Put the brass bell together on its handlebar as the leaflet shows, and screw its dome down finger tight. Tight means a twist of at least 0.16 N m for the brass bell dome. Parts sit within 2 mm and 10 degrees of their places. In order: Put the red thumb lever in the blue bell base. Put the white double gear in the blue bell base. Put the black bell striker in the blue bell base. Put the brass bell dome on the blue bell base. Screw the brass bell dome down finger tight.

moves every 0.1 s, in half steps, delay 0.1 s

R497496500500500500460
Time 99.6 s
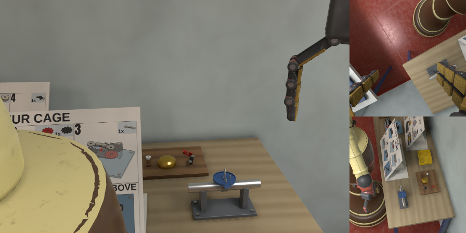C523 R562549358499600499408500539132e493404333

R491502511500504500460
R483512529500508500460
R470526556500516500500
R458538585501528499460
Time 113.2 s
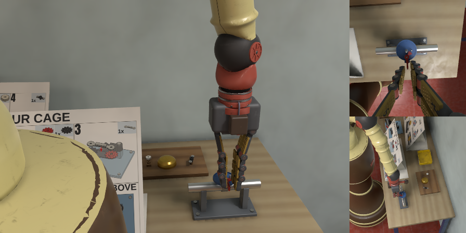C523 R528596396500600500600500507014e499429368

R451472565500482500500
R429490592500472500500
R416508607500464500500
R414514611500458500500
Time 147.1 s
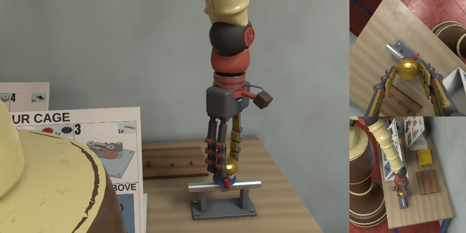C523 R527593407500600500433500426056e495430371

R496502501
R496506498
R499508499
R499510499
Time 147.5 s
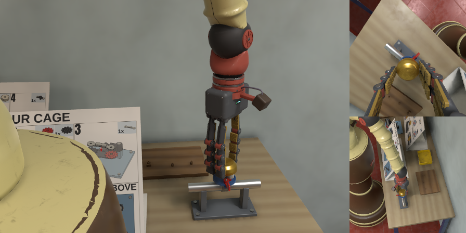C523 R527595407500600500433500426056e495431372

R499508499
R499508499
R499508499
R497508497
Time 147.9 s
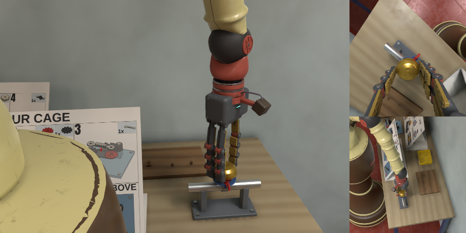C523 R527597407500600500433500426056e496433373

R497508497
R499508499
R499496499
hold
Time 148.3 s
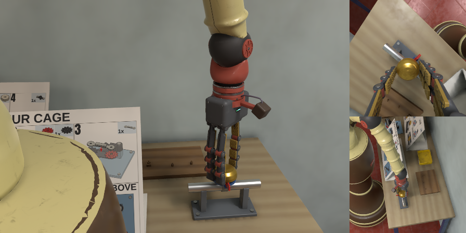C523 R527598407500600500433500426056e497434374

hold
hold
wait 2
R496498498500538500500
R496498498500580500500
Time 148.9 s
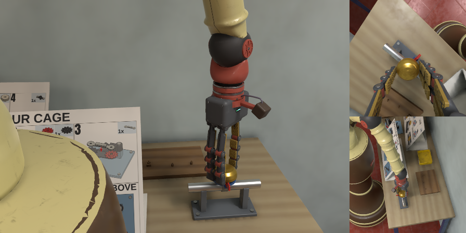C523 R527598407500600500432500427056e497434373

R496498498501600501500
R496498498501602501500
R496498498501602501500
R496498498501602501500
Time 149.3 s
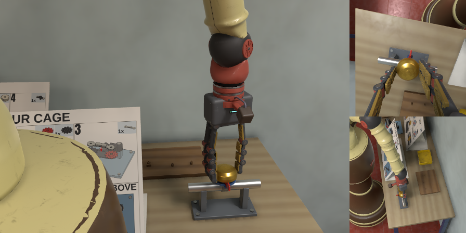C523 R527598407500600500401500488056e497434373

R496498498501602501500
R496498498501602501500
R496498498500602503500
R496498498500596503514
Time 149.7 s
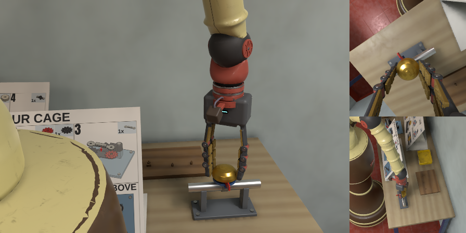C523 R527598407501600500418501557056e497434374

R496498498501566501507
R494498500501534501500
hold
R494498500501502501500
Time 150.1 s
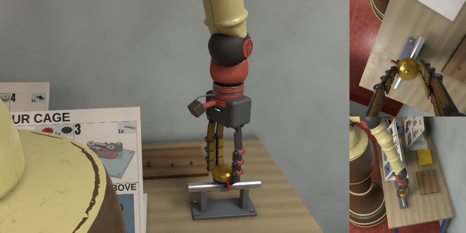C523 R527598407501600499447501585056e497434374

R496498498
hold
hold
hold
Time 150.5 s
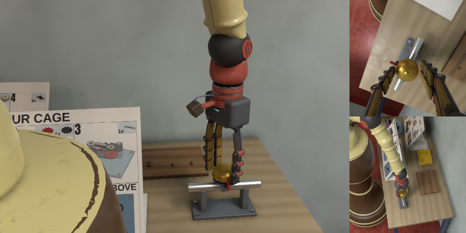C523 R527599407500600500448500585063e497434374

R501488499500452500500
R501482499500402500500
R500484500501378499500
R499492499500376497500
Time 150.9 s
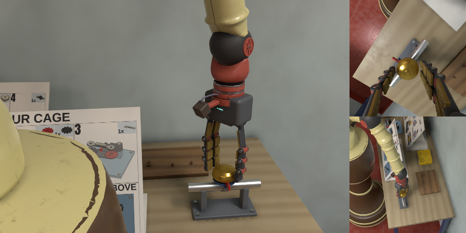C523 R527597407500600500423500564063e496433373

R499496499499376499500
R499498499499376499500
R497498500500378500500
R499498499500378500500
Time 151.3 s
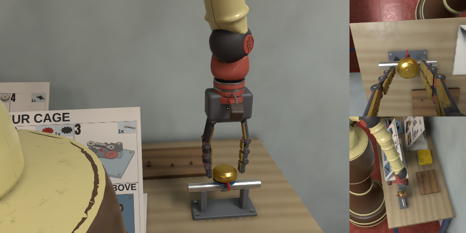C523 R527597407500600500402500482063e496433373

R499496499500376500500
R499496499501376499500
R499496499501376499500
R499496499500378497500
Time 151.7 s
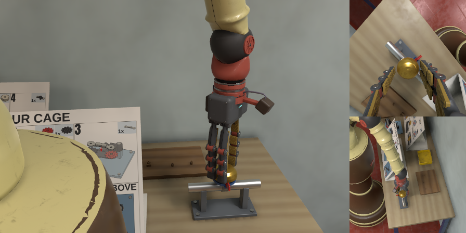C523 R527597407500600500461500408063e496433372

R497498500499378499500
R497498500499384499488
R497498497500420500500
R497498497500460500500
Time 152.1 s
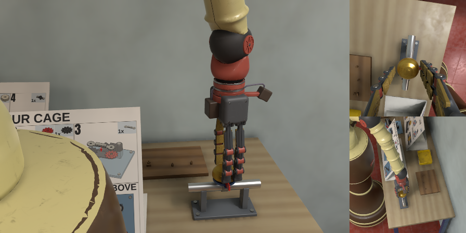C523 R527597407500600500534500406063e496433373

hold
R499498499500496500500
hold
R499496499
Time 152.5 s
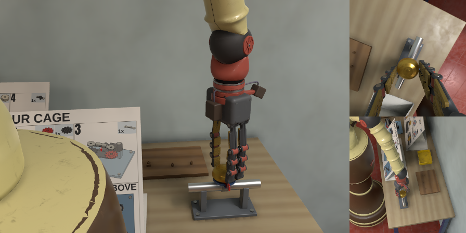C523 R527597407500600500551500414055e496433373

hold
R499496499500500500495
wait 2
R499498499501548499500
R499498499500598500500
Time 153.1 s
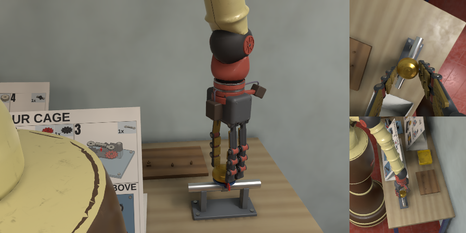C523 R527597407500600500549500413054e496433373

R499498499500622500500
R499498499501622501500
R499498499500622500500
R499498499501622501500
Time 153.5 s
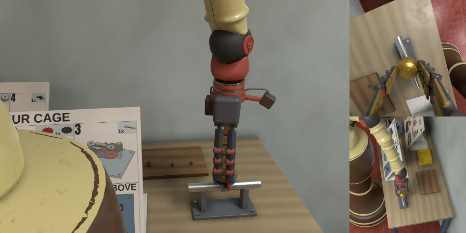C523 R527597407500600500467500406054e496433373

R499498499500622500500
R499498499501622501500
R499498499500622500500
R499498499501622501500
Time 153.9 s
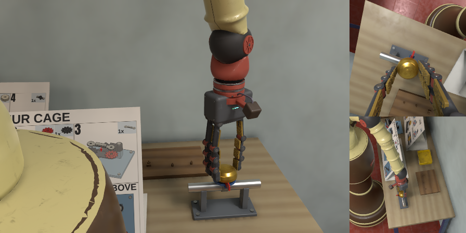C523 R527597407500600500407500464054e496433373

R497498500500622500500
R497498500501622501500
R497498500501622501500
R499498499501622501500
